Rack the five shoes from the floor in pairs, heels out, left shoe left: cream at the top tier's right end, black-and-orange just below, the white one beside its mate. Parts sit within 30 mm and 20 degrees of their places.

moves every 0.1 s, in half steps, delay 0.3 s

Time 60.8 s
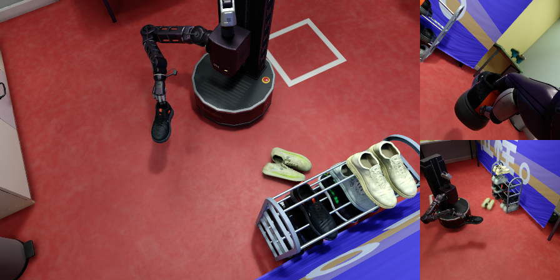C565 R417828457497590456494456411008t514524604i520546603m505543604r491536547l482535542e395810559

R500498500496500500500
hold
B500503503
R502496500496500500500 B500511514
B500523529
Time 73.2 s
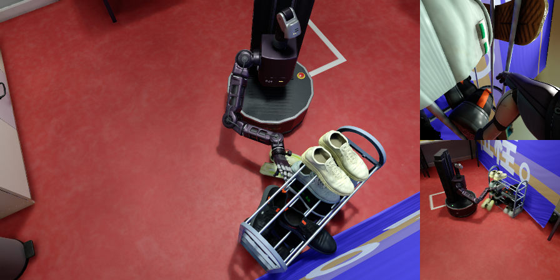C565 R558828345476539411529416455081t513469589i518610589m503611591r490611588l474606569e507842434

R497500488502500498500
R497500488
R497502488502498500500
R497502488
R497502488
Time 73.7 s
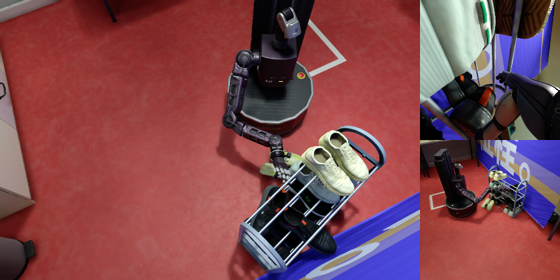C565 R557829342477541412528416454081t513469589i518610589m503611591r490611588l474606569e507841433

R497502490
R497502490500500498500
R497502488
R499500488
R499500488
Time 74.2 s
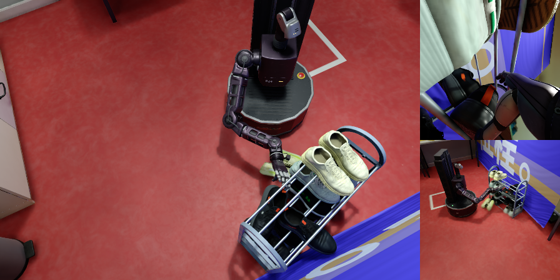C565 R556830339478542412528416453081t513469589i518610589m503611591r490611588l474606569e508840432

R499500488
R497502488
R497502488
R497500488
R497500488
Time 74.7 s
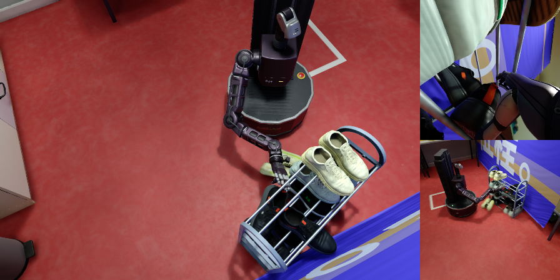C565 R556830336478542412527416453081t513469589i518610589m503611591r490611588l474606569e509840432

R499500492
R500500496
hold
hold
Rt500506506i500489509m500488509r500489509l502490511
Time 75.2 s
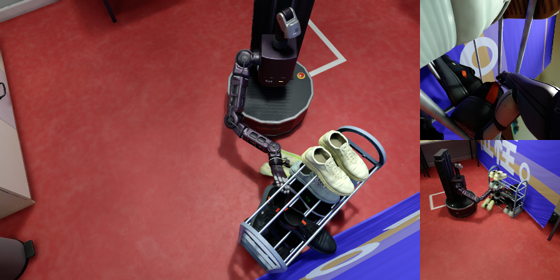C565 R555831333478542412527416453081t513469589i518610589m503611591r490611588l474606569e510839431

Rt500512510
Ri500489508m500488509r500488509l502490510
Ri500488508m500488508r500487508l501489508
Rt501507505i500492506m500488506r500487506l501490507
Rt501497498i500501499m500487504r500487504l500490507
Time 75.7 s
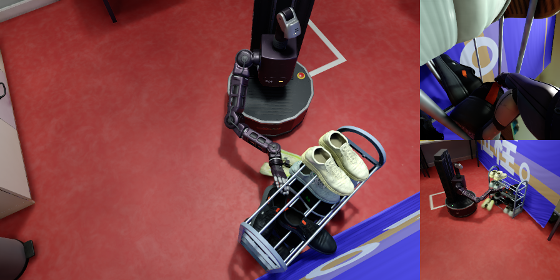C565 R555831333478542412527416453081t512472592i518603596m503603597r490603594l475599577e510839431

Rt500496496i500496501m500499500r500494501l500496503
Rt500502500i500489505m500502499
hold
hold
hold
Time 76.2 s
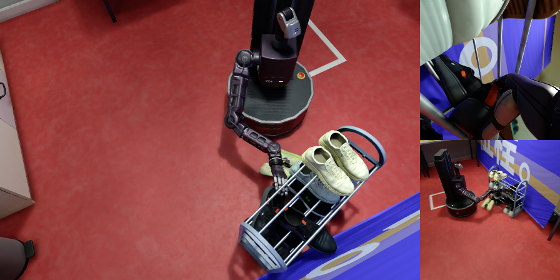C565 R555830333478542412527416453081t513475595i517599600m503587605r490586602l476585588e510839431

hold
hold
hold
R500502500
Rt499501500
hold
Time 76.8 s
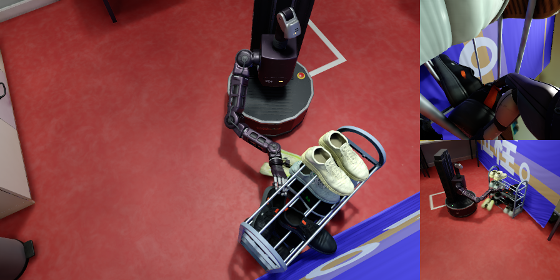C565 R555830333478542412527416453081t513478596i517593603m503590604r490586602l476585587e510839431

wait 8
Ri500498501
Ri500501500
Rt500497499i500502499m500502499r500502500l500502499
hold
Rm500502499r500502500
Rt500502501
Rt500505503i501495502m500497502r500495500l500496502
Rt500505503
Rt500505503m500496502r500495500
Rt500499500m500496501r500495500l500501499
Rt500499499m500495500r500495500l500502499
Rm500495500r500495500l500506497
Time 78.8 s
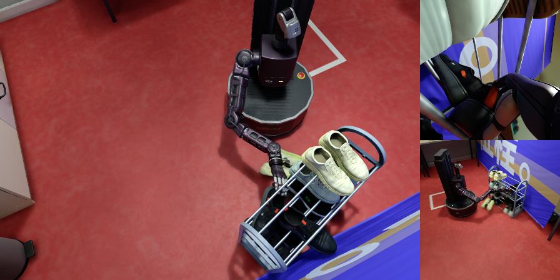C565 R555830333478542412527416453081t513479597i517593602m503590605r490584602l476584588e510839431

Rm500495500r500495500l500506497
Rm500495500r500499500
Rt500498499m500495500
Rt500497498m500495500r500501500
Rm499500500r500501500l500499501
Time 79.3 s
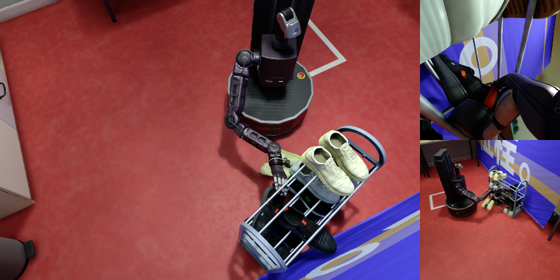C565 R555830333478542412527416453081t513477596i517592603m503584605r490579602l476588586e510839431

Rt500510504i500490503m500497500l500498501
Rt501523510i500482505m500492500r500499500l500497502
Rt501533511i500476505m500489500r500497500
Rm500490499l501500500
Rt501531508i499479503m500490499r500496500l500499500
Rt502531507m501489499l500498501
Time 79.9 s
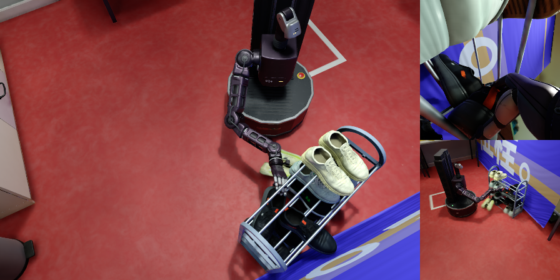C565 R555830333478542412527416453081t513478596i517589604m503579605r490579602l476588586e510839431

Rt501536505i498474499m501481497r500493500
Rt500538503l500497502
hold
Rt498537503i499479500m501486498r500494500l500498501
hold
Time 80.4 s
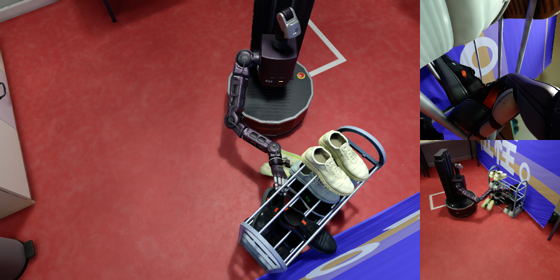C565 R555831334478543412528416453081t514484601i519582606m502576605r490576602l477584588e510839431

Rm501487499r500493500
Rt499534503l500498501
hold
hold
R500498504498500500500t499533503l500498501
R499500508494498501500e490500503
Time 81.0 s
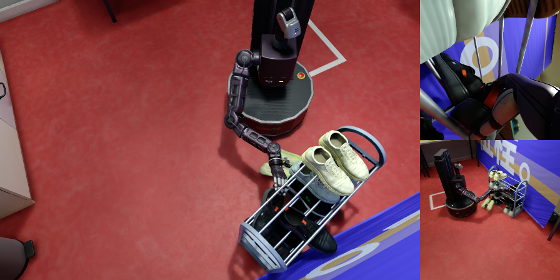C565 R555831333478542412528416453076t513486602i518579605m503572605r489573602l477580590e510839431

R497500510492496499500
R497498512490496499500t499532503i498480500m501489499l500498501
R499498512490496499500
R499498514490496501500
R497498514490496501500t498531503l500498501
R497498514490496501500
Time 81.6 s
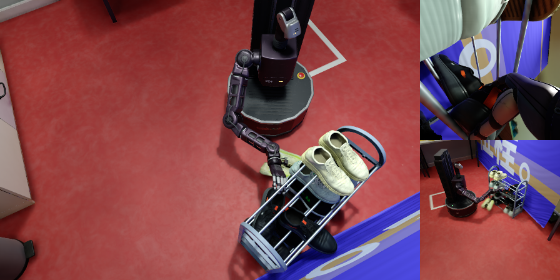C565 R554831335480539410529414457076t514486602i518579605m503571605r489572602l477578591e508839432

R495498512488496499500
R495498512488496499500t494531503m501490499r501495500l500498500
R493498513490496497500
R493498513490496497500
R491496513490496497500t493531502l500499500
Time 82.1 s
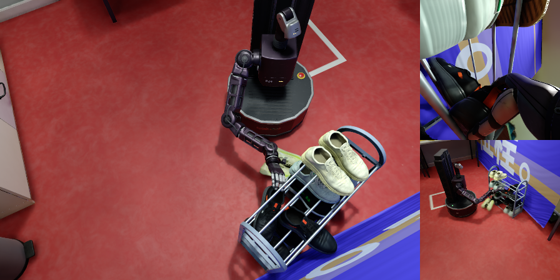C565 R553831337483532407529411464076t517486602i517578605m503571605r489571602l477575592e506842434

R491496513492498497500
R491496513492498497500t492531502l500498500
R491496513492498497500
R491496511490498497500
R491498511490498497500
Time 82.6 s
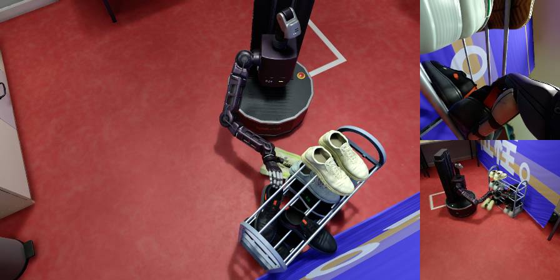C565 R552831340487527405527408470076t516486602i517578605m503571605r490571602l477572592e503844437

R493498511490498497500
R493498513490496497500
R493496513490496497500
R491496511492498497500
R491496511491498495500
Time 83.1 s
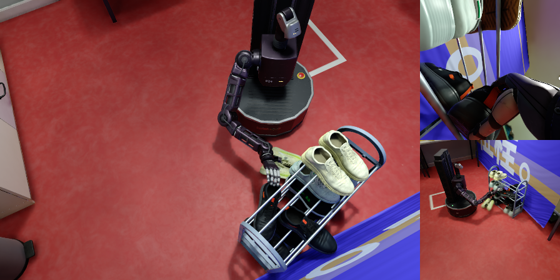C565 R549831342489522403524406476076t515486602i517578605m503571605r490572603l477571592e501846439

R491496511490498495500
R493496511
Rt493531502i500480500m502490499r501495500
R500496504496500500500
hold
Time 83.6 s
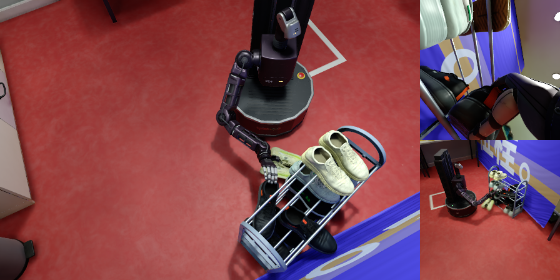C565 R547831344492518402521404481076t515486602i517578605m503571605r490572603l477571592e499847441

hold
hold
hold
hold
R500494502
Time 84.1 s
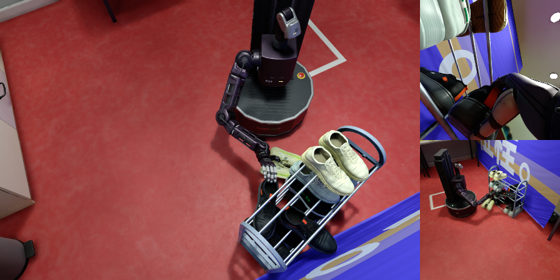C565 R547831345493516402520404483076t514486602i518578605m504571606r490572603l477571592e498847442

hold
hold
hold
R485492515494498497500t496531502r500495500
R469488531491498491500
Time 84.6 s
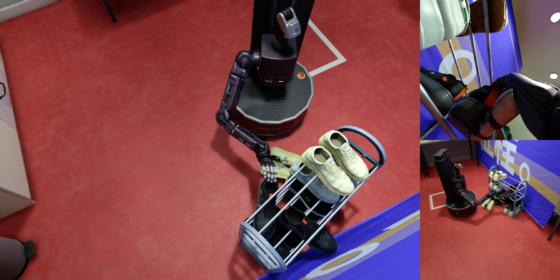C565 R547830345493516402520404483076t513486602i518578605m504571606r490572603l477571592e498847442

R456486548491496491500
R455486558493496493500
R452490571496494496500
R451494579496492498500e423494559
R451496583496490500500e422486565
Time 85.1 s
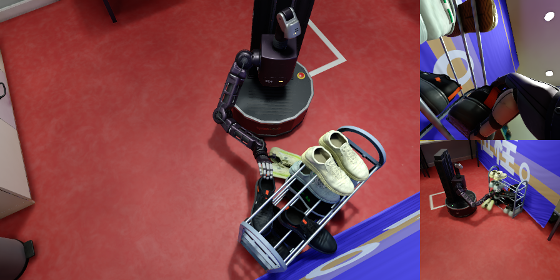C565 R542829350495514401516402485076t513486602i518578605m504572606r490573603l477571592e493848445

R451496585496490500500e422480569
R452496587496488500500e426476575
R454498588496488500500e429470577
R456498592496486500500t497531503m500489499e433462578
R460498594496486500500e437452578
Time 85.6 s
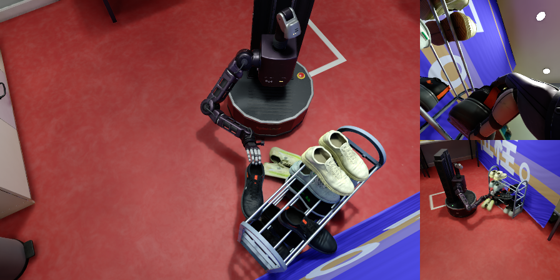C565 R531828368502513401515402487076t513486602i518578605m504571606r490572603l477571592e476847460

R462498594496486500500
R466498589496486500500
R471500575498488500500
R479500556498490502500
R489500531
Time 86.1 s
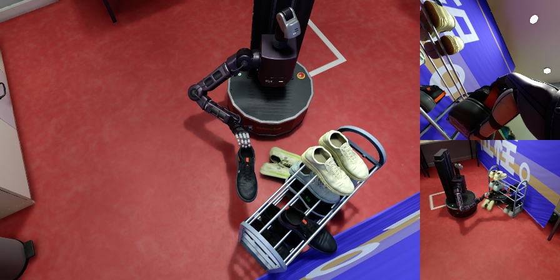C565 R521828389512513402516402489076t514486602i518577605m503571606r490572603l477571592e460837478

R495498514
hold
R500498500496500500500
hold
R502498500494500499500
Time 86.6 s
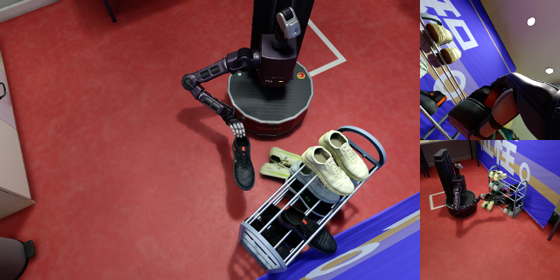C565 R516828401519513403517402490076t514485602i518577605m503571606r490572603l477571592e454827487

hold
hold
hold
hold
hold
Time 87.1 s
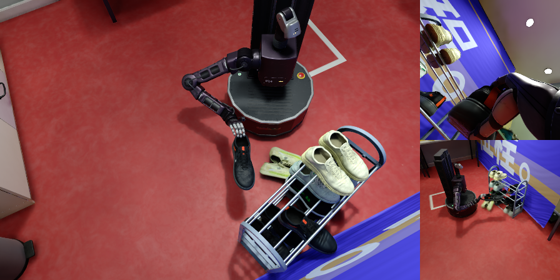C565 R516829401519512403516402491076t514485602i518577605m503571606r490572603l477571592e454828487

R500498500
hold
R502500500
R502498500
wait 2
B501497501
B503488504
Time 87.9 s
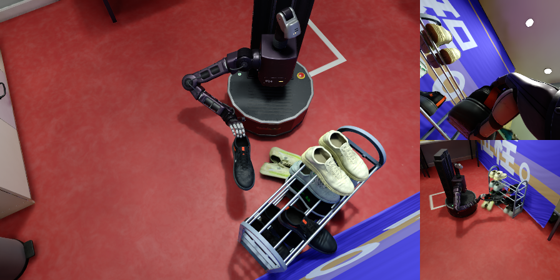C565 R516829401519512403516402491076t514485602i518577605m503571606r490572603l477571592e454828487

B507475509
B511462514
B515451518
B517444521
B518439522
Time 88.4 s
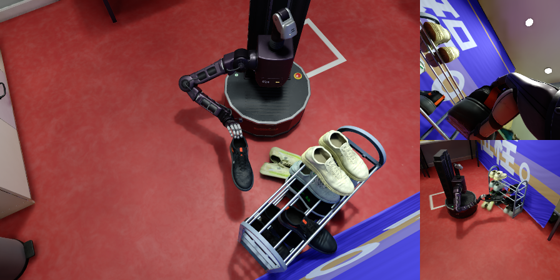C565 R512829399521512403517402492076t514485602i518577605m503571606r490572603l477571592e450828485

B519437523
B519438522
R502498500 B517443521
B514451518
B511461515
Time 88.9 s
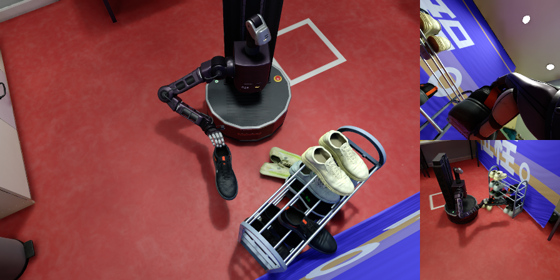C565 R489829388528512405517402493076t514485602i518577605m503571606r490572603l477571592e422828470

B508473510
B504487505
B504493503
R502496502496500500500 B510488506
Rt498531503i498480500 B519477511
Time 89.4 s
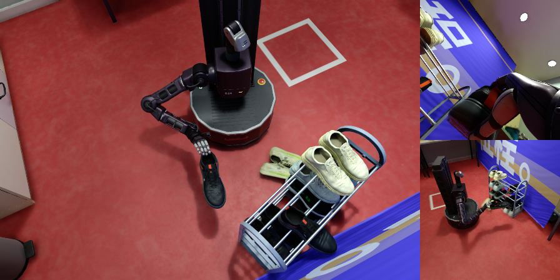C565 R474829380533512406517402494076t514485602i518577605m503571606r490572603l477571592e401828456

B528466517
B534457521
B539451523
B540449524
B540451523
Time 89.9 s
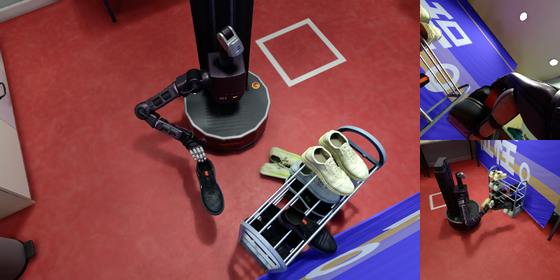C565 R469829369537512408518402495076t514485602i517577605m503570606r490571603l477571592e393828445

B536455522
B531461519
B524470515
B516480510
B507492504
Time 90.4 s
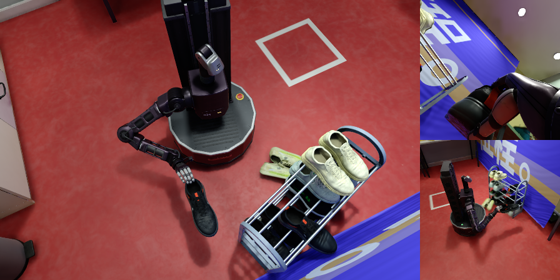C565 R456829344544512411518402496075t515485602i517577605m503570606r490571603l477571592e374828414

Rt496531503i500481500 B502499501
B501501499
hold
hold
hold
